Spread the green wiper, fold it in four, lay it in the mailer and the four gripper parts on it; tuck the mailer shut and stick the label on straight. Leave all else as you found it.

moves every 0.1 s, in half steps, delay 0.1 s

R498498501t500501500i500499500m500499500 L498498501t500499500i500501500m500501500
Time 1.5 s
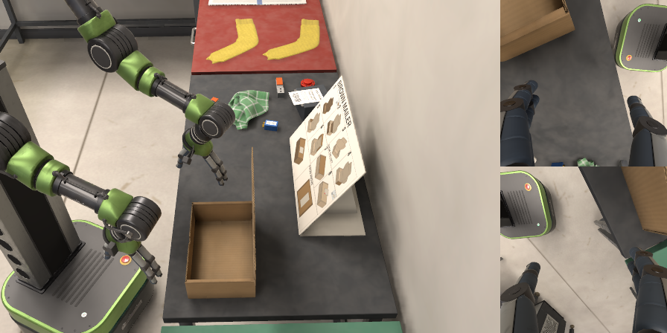C545 R424762422500600500591500459126t500425646i512574647m488574647e363675442 L461762504500600500409500541126t500575645i512426647m488426647e406676536

R502498506502516496500t500509500i500491500m500491500 L506496505497484495500t500491500i500509500m500509500
R506496513504542492500t500512500i500488500m500488500 L520494511490462490500t500488500i500512500m500512500
R511492519508564490500t500511500i500489500m500489500 L529490516484440484500t500489500i500511500m500511500
R513488522508576487500t500510499i500490499m500490499 L534484520478428483500t500489500i500511500m500511500
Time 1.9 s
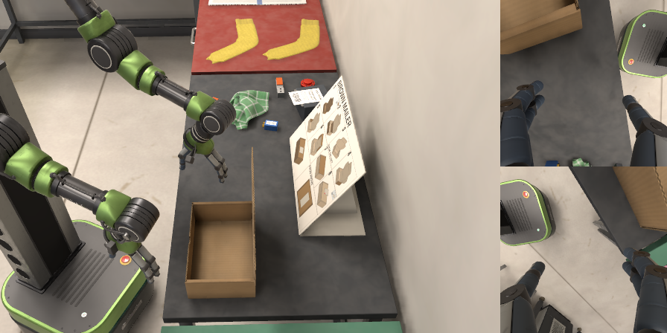C545 R425762423502600501585499447112t500435646i512564647m488564647e363676442 L463762505503600498405504531113t500566646i512436647m488436647e405676537

R514484524510580486500t500511500i500489500m500489500 L532476524477424484500t500489500i500511500m500511500
R514482524511582485500t500511500i500489500m500489500 L530470528475422486500t500489500i500511500m500511500
R516478523512582486500t500512500i500488500m500488500 L527462532475422488500t500489500i500511500m500511500
R516472523512582486500t500511500i500489500m500489500 L525456536474422491500t500489500i500511500m500511500
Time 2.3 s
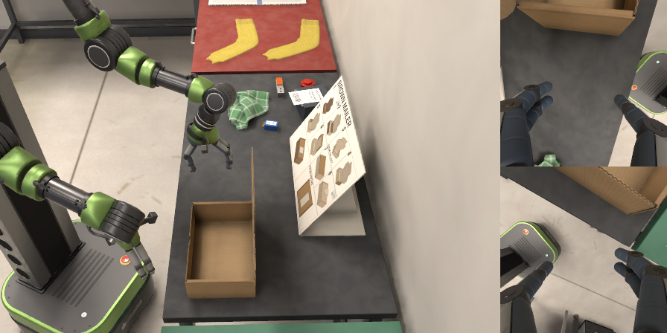C545 R428760426511599503553497415088t500447646i512552647m488552647e355680443 L469758508515598489402514487088t500553646i512448647m488448647e400681545

R517466525512582486500t500511500i500489500m500489500 L525446539474422494500t500489500i500511500m500511500
R518462529514582485500t500511500i500488500m500488500 L524440542474424498500t500489500i500511500m500511500
R520454535515580487500t500512500i500488500m500488500 L525432546474424501500t500489500i500512500m500512500
R522446541517580486500t500501500i500499500m500499500 L525428549473424504500t500497500i500502500m500502500
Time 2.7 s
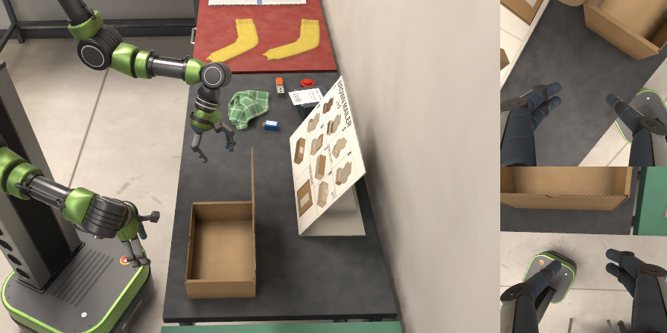C545 R431754430520598503509501400062t500460646i512539647m488539647e345685446 L474749515524596484418511444063t500541646i512460647m488460647e392685553

R526434550520580486500t500509498i500493499m500493499 L525422553471424508500t500492498i500506499m500506499
R529426558521580485500t500504500i500496500m500496500 L526418555472424512500t500496500i500504500m500504500
R532412570524578486500t500509499i500493499m500493499 L528414556472424515500t500492499i500507499m500507499
R539400583527578486500t500517496i500486497m500486497 L528412556473426517500t500483496i500514497m500514497
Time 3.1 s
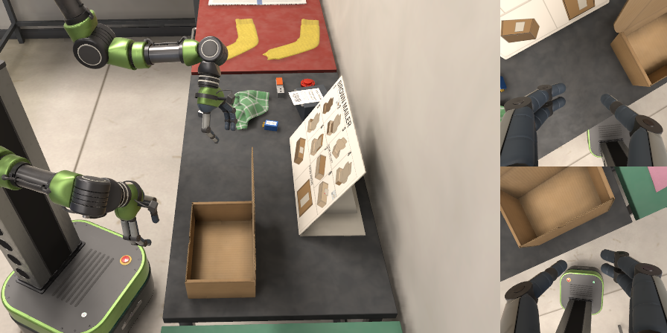C545 R436744438528596502465512407048t500468645i512532647m488532646e335688452 L478737523527594480449497414049t500533645i512467647m488467647e386687557

R545386595527576486500t500505499i500496499m500496499 L527408559472426520500t500496500i500503500m500503500
R551378604527572486500t500496501i500502501m500502501 L525406560472428522500t500503501i500499501m500499501
R554372608525568490500 L524402562470428524500
R558370611521566492500 L518400561469428522500
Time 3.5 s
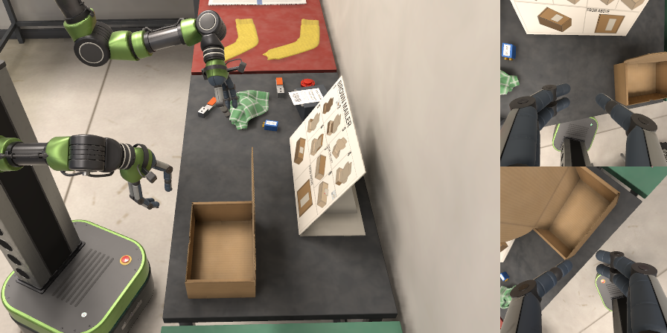C545 R444726454535594502431527433038t500473645i512527646m488527646e328690457 L483722533525594476490478403039t500528645i512472646m488472646e385687560

R549392590518552495500 L510418549475442517500
R530432557511532495500 L505450531485464510500
R510470525 L499478513
L498492501498496501500
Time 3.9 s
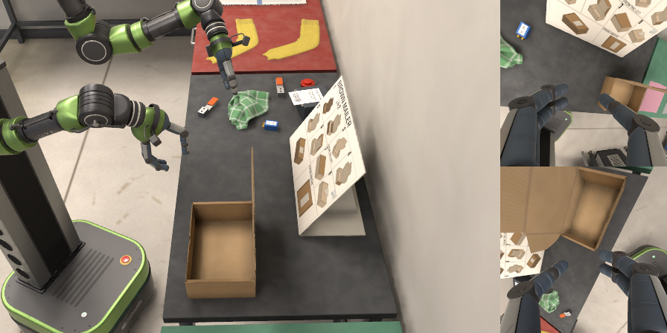C545 R451710467537593500417533455045t500468645i512530647m488530647e333689460 L485710540524593472520467408044t500531646i512470647m488470647e385687563

hold
L496498498
R497500500
hold
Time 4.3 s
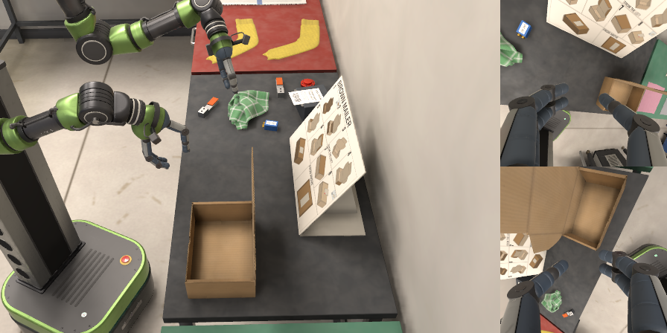C545 R452709467538592500416535457045t500468645i512530647m488530647e333689460 L485709540524593471522466409044t500531646i512470647m488470647e385687563

R496500501 L496498501
hold
L494498499
hold
hold
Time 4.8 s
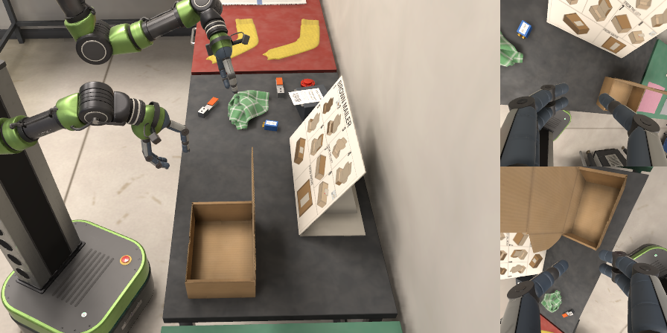C545 R452709468538592500417534457045t500468645i512530647m488530647e333689460 L485709540524593471522466409044t500531646i512470647m488470647e385687563

hold
B501501501
B504505509
B510513524
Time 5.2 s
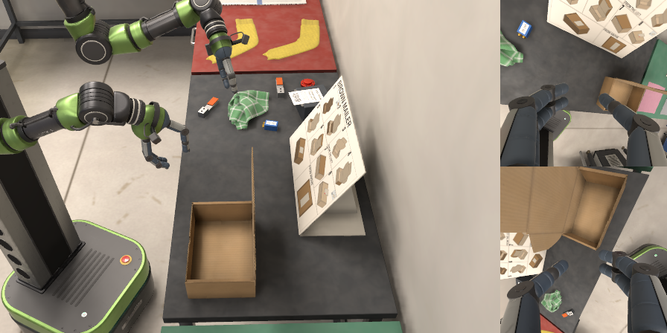C545 R452709468538592500417535457045t500468645i512530647m488530647e333689460 L485709541524593472522466409044t500531646i512470647m488470647e385687563

B516523540
B522532554
R507502510 B526538564
B528541571
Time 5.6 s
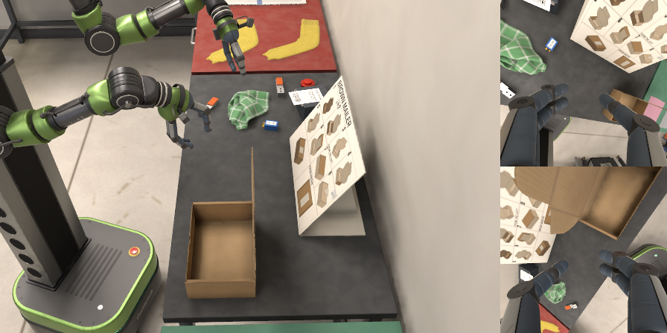C545 R468709491538592506423535447045t500468645i512530647m488530647e348689467 L491709567528593475534466412044t500531646i512470647m488470647e389687575

B528542573
B527541570
R489494498500500500500 B525537564
B521531554
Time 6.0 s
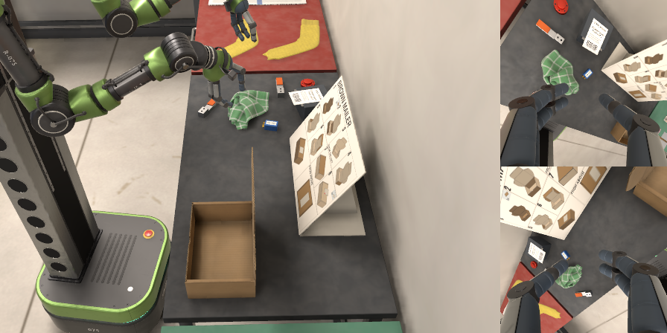C545 R487710530536593512434534433045t500468645i512530647m488530647e375689485 L496710609531593480549466420044t500531646i512470647m488470647e393687600

B516523541
B510514525
hold
hold
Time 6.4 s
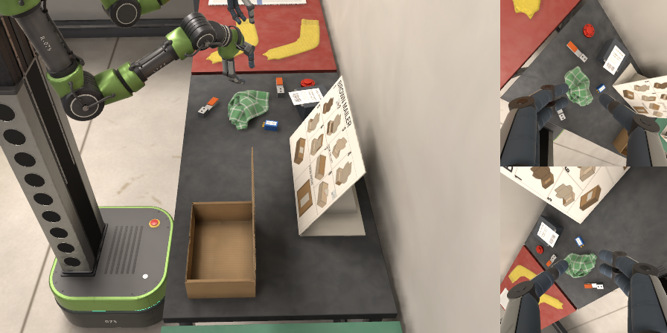C545 R494710558534593516443534425045t500468645i512530647m488530647e389689499 L493710638534593484559466427044t500531646i512470647m488470647e393688614

hold
hold
hold
hold
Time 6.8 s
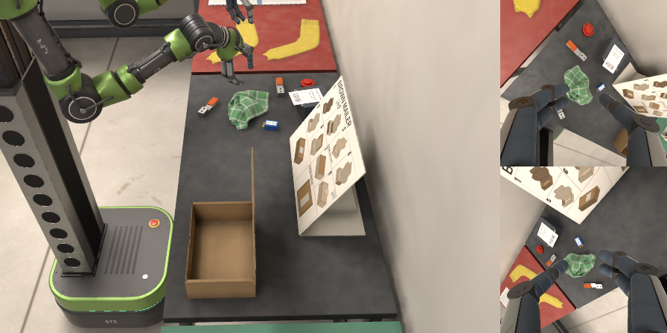C545 R493709556534593516443534426045t500468645i512530647m488530647e390689499 L493709636534593485559466427044t500531646i512470647m488470647e393687615

hold
L497498500
hold
R495498493
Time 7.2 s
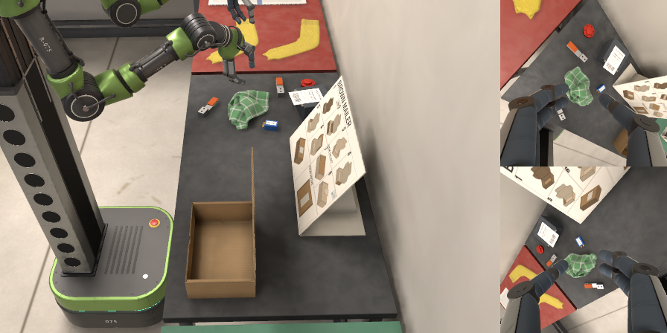C545 R494710557534593516443534425045t500468645i512530647m488530647e390689499 L494710638534593484559466427044t500531646i512470647m488470647e393687615

hold
hold
hold
R497500500 L499500498
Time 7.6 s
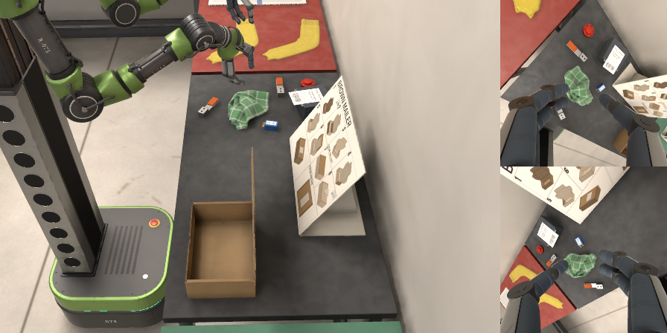C545 R494710557534593516443534425045t500468645i512530647m488530647e390689499 L493709637534593484559466427044t500531646i512470647m488470647e393687615

R497508500e501510502 L499508498e501510502
R496522498e501524502 L496522498e501524502
R498540497e503540500 L496540498e501540502
R498556497e500550500 L496554498e500550500
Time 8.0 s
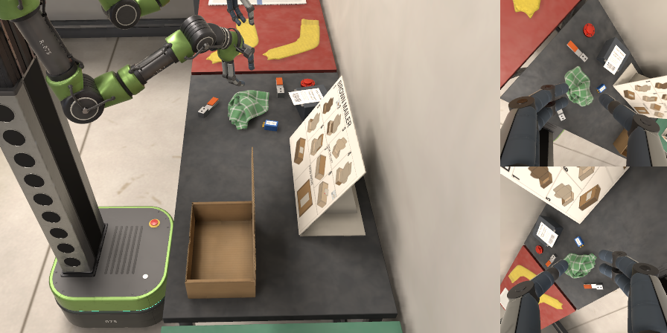C545 R494712557534593516443534425045t500468645i512530647m488530647e390690499 L493712637534593484559466427044t500531646i512470647m488470647e393689615

R499566498e499554498 L499564498e499554498
R499564498e500554500 L499562498e500554500
R499558498e500554500 L499556498e500554500
R497552500e501554502 L498552497e501554502
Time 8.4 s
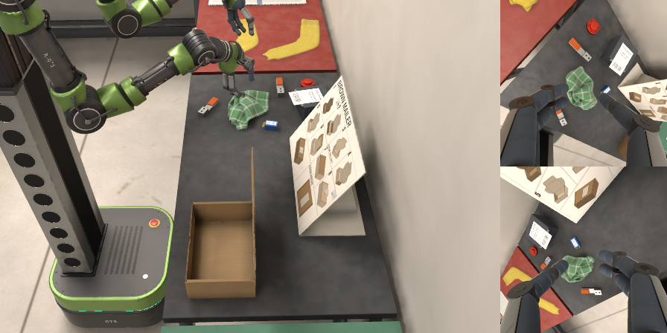C545 R494722557534593516443534425045t500468645i512530647m488530647e390699499 L493722637534593484559466427044t500531646i512470647m488470647e393697615

R496550498e503554500 L498550497e503554500
R496550498e503554500 L498552497e503554500
R499552498e503554500 L497552500e503554500
R499552498e503554500 L497552500e503554500
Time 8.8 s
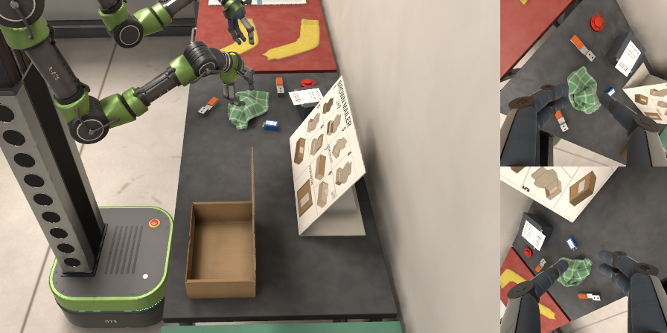C545 R494731557534593516443534425045t500468645i512530647m488530647e389708499 L493731637534593484559466427044t500531646i512470647m488470647e393706615

R499552498e503554500 L497550500e503554500
R499544498e504554502 L499544498e504554502
R499532498e504546502 L499530498e505546504
hold
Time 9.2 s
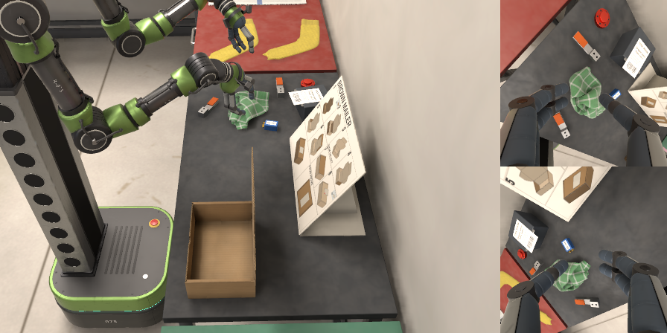C545 R494739557534593516443534425045t500468645i512530647m488530647e390716499 L493739637534593484559466427044t500531646i512470647m488470647e393715615

hold
R496500498
R496500498
hold
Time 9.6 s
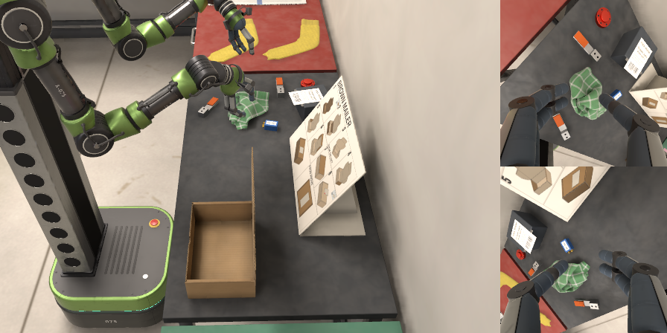C545 R494741557534593516443534425045t500468645i512530647m488530647e390720499 L493740637534593484559466427044t500531646i512470647m488470647e393719615

hold
R478502452515506511500t500502500i500498500m500498500 L491526453498492514500t500502500i500498500m500498500
R460502406532510524500t500504499i500497499m500497499 L485550405497484527500t500505500i500495500m500495500
R443504364544516535500t500502500i500498500m500498500 L483574368491476536500
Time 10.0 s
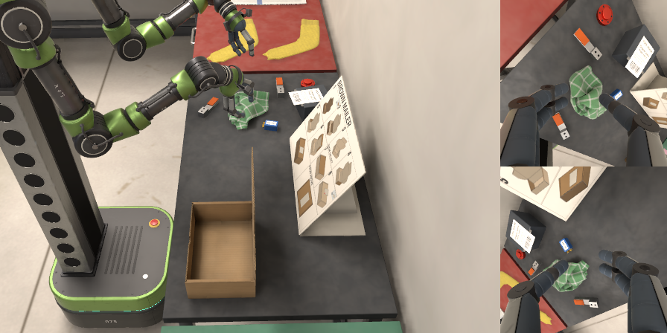C545 R493741554532593519441535428044t500469645i512530647m488530647e389720499 L493743634531594484562468428046t500532646i512469647m488469647e393719614

R437502351548516537500t500505499i500496499m500496499 L485580354490468534500
R437504351548516537500t500500501i500500501m500500501 L488582352491462533500
R436504354548516537500 L490582350494456533500
R438506356549516539500i500501500m500501500 L491582352499454533500
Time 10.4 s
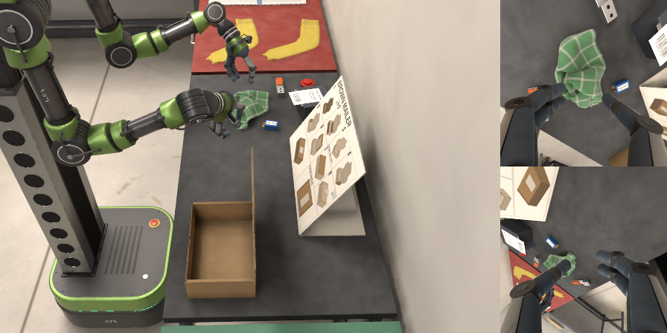C545 R483742531515589542427539444038t500472645i512527647m488527647e379722492 L490756611514598484579479442053t500536646i512465647m488465647e388720607

R436506354549516539500t500499500 L492584356502454530500
R436506354549516539500 L491586376506460525500
R435508352549516539500 L492588398505468518500
R435508352548516537500 L493582431504478512500
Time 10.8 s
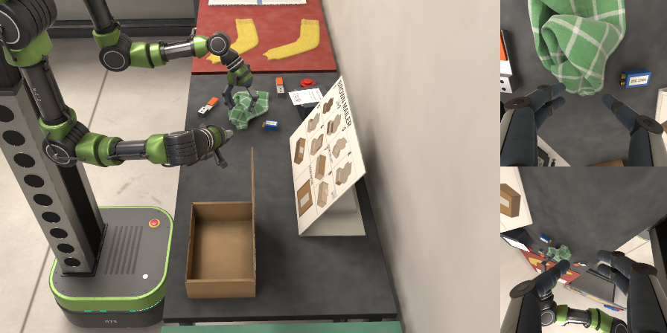C545 R472742508503576565414535462040t500471646i512528646m488528646e375722492 L489770588500599487593495464054t500536646i512465647m488465647e386721603

R438506360545514537500 L496574459502486506500
R454504400533510526500 L496550481
hold
hold
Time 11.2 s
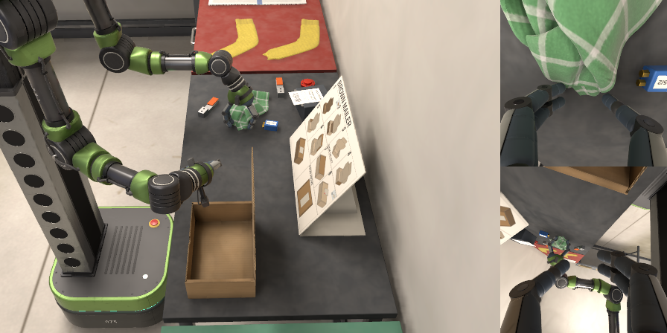C545 R463743487497558581406527477040t500471646i512528646m488528646e378721489 L488781581497599488596500471054t500536646i512465647m488465647e387721601

L498502501500500500500
hold
hold
R497500500 L498498501
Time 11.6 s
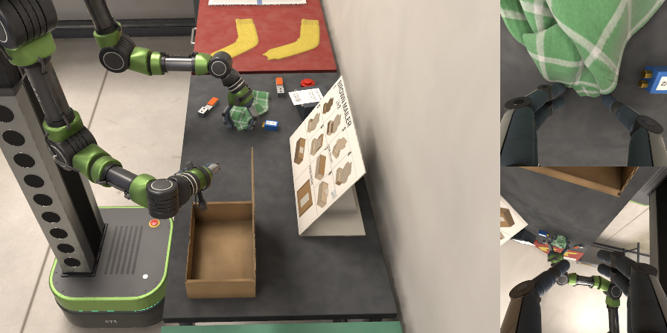C545 R463743486496557582406526477040t500471646i512528646m488528646e379721488 L488782581497599488596500471054t500536646i512465647m488465647e387721601

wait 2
L499502506
L501506509
L501508509
L501508504
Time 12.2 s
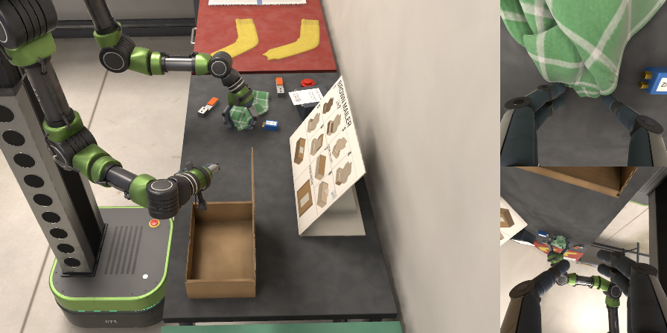C545 R463743486496557582406526477040t500471646i512528646m488528646e379721488 L488782582497599488596500471054t500536646i512465647m488465647e387720601

L497510502
L497508502t500496500i500504500m500504500
Lt500495500m500505500
Lt500495500i500504501m500505500
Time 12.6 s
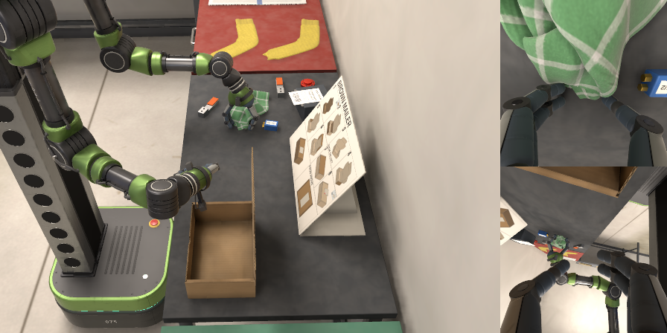C545 R462743486496557582406526477040t500471646i512528646m488528646e379721488 L489783582496599489596500472053t500536646i512465646m488466647e388720601

Lt500495500i500504501m500505500
Lt500495500m500505500
L498506501t500495500m500505500
Lt500495500i500500501m500505500
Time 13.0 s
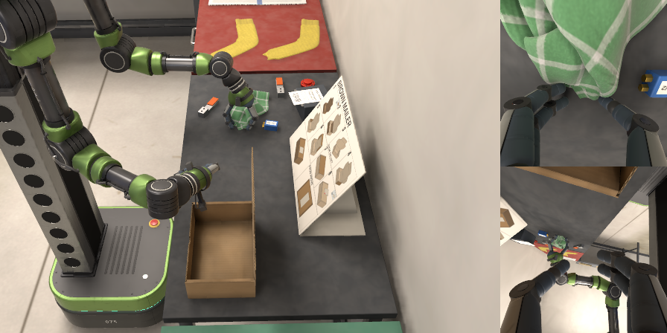C545 R462743486496557582406526477040t500471646i512528646m488528646e379721488 L489783582496599489596501472044t500530646i512466646m488472647e388720601

Lt500495500m500505500
Lt500495500m500505500
L497506502t500495500m500505500
Lt500495500m500505500
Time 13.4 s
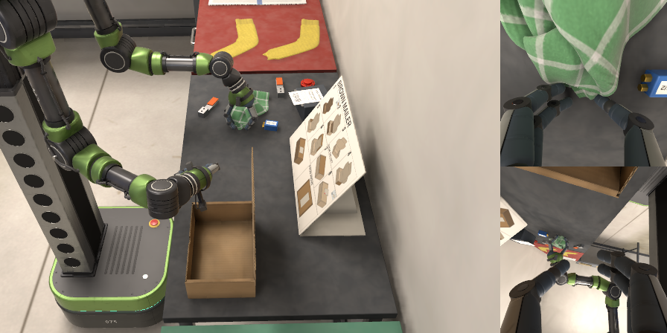C545 R463743486496557582406526477040t500471646i512528646m488528646e379721488 L489783582496599489596501472035t500524646i512465646m488477647e388720601

Lt500495500m500505500
Lt500495500m500505500
Lt500495500m500505500
Lt500495500m500505500
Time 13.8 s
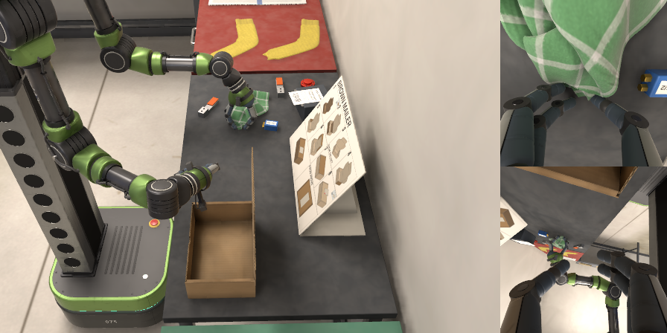C545 R462743486496557582406526477040t500471646i512528646m488528646e379721488 L489783582496599489596500472027t500518646i512465646m488483647e388720601

Lt500495500m500505500
Lt500495500m500506500
Lt500495500m500506500
Lt500495500m500506500
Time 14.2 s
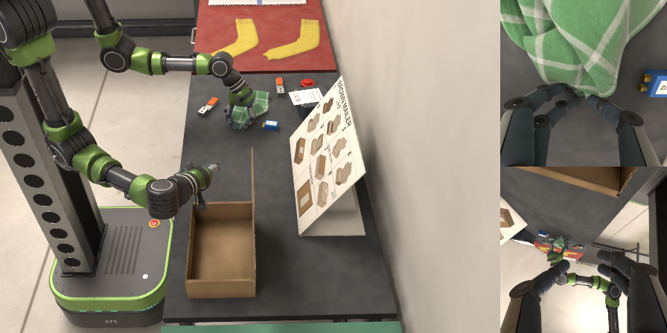C545 R462743486496557582406526477040t500471646i512528646m488528646e379721488 L489783582496599489596500472019t500512646i512465646m488488647e388720601

Lt500495500m500506500
Lt500495500m500506500
Lt500495500m500506500
Lt500494500
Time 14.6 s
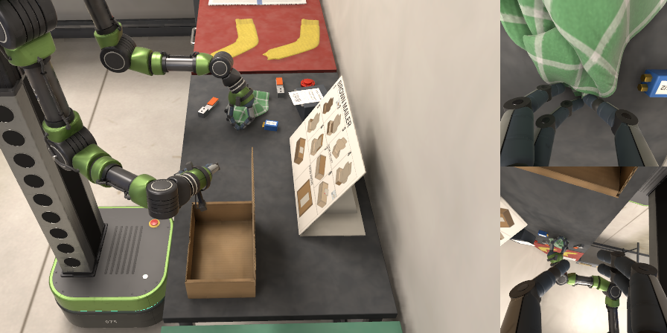C545 R462743486496557582406526477040t500471646i512528646m488528646e379721488 L489783582496599489596500472010t500507646i512465646m488495647e388720601

Lt500491495i500508499m500508496
L497508502t500482489i500517497m500516491
Lt500476483i500524494m500522487
L498504501t500479486i500520496
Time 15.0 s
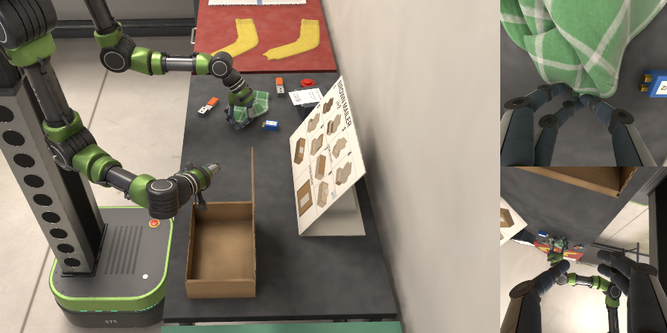C545 R462743486496557582406526477040t500471646i512528646m488528646e379721488 L489783582496599489596500472001t500501644i512469646m488497647e388720601

L498502501t500484490i500511498
R498498501 L497502500t500485491
Lm500520490
hold
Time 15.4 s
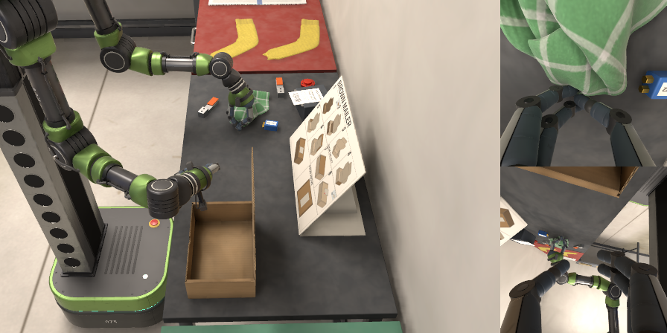C545 R463743486496557582406526477040t500471646i512528646m488528646e379721488 L489783582497599489596500471000t500495641i512483643m488499646e388720601

Li500506499
Lt500484490i500506498
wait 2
L492494489i500507498
L487482478
L483462468
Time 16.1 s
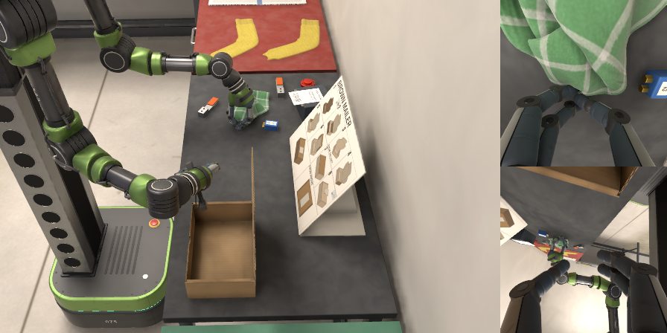C545 R463743486496557582406526477040t500471646i512528646m488528646e379721488 L489783582497599488596500471000t500495641i512483643m488499646e388720601

L483442465
L481430467t500488493i500503499m500516491
L486440476498502501500t500494497i500498501m500511495
Lt500496498i500496501m500510495
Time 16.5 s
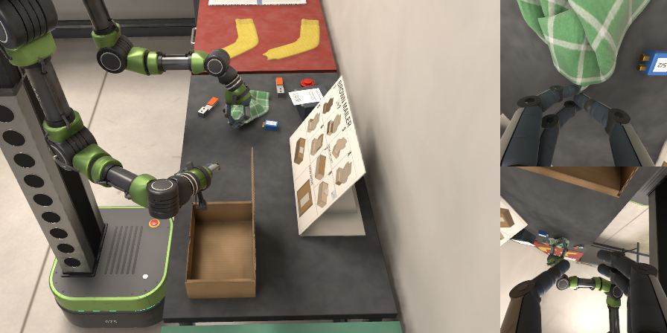C545 R463743486496557582406526477040t500471646i512528646m488528646e379721488 L486776576497599489596500471000t500495641i512483644m488499646e385721600

L497484495t500495498i500497501
hold
Lt500492496i500501500m500513494
Lt500489494i500504499m500515493
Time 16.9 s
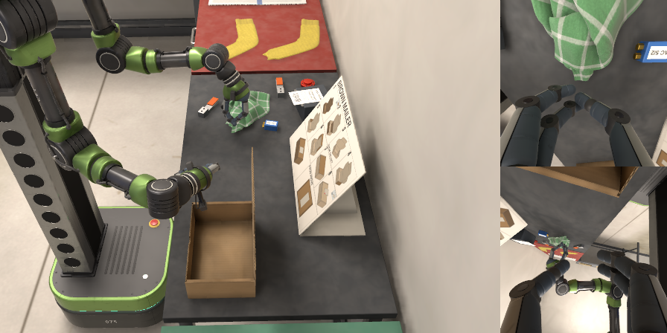C545 R463743486496557582406526477040t500471646i512528646m488528646e379721488 L485771575496599488596500471000t500496643i512480645m488498647e385721600

Lt500491492i500506498m500513492
Lt500489491i500508497m500515490
Lt500488490i500507497m500516490
L498498501508516501500t500494494i500504499m500511493
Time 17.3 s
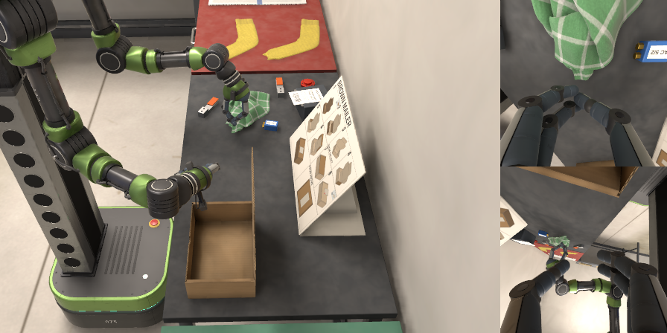C545 R463743486496557582406526477040t500471646i512528646m488528646e379721488 L485771574496599488596500471000t500495641i512485643m488499646e385721600

L497498502519538506500t500511501i500497502m500495499
L496496501529556509500t500521504i500492504m500482502
L496496501532566511500t500526505i500491504m500482502
L496496501534568510500t500525505m500482503
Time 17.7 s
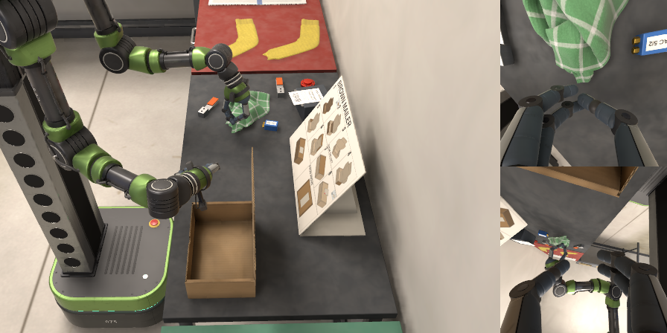C545 R463743486496557582406526477040t500471646i512528646m488528646e379721488 L485771575492600500587507452001t500505642i512482645m488492645e388720599

L497496502534568510500m500488501
L494496502534568510500
L494496502534570510500m500496500
L494498502534570513500
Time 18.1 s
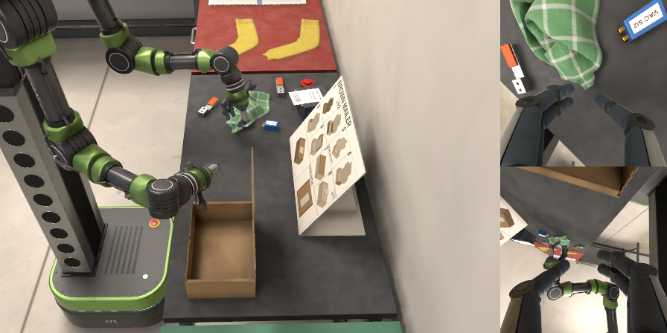C545 R463743486496557582406526477040t500471646i512528646m488528646e379721488 L484771576490597523562524426030t500525645i512478647m488477647e394719597

L494498502535570512500
L494498502535568512500t500499501m500501500
L492500503534568510500
L493506507532568511500
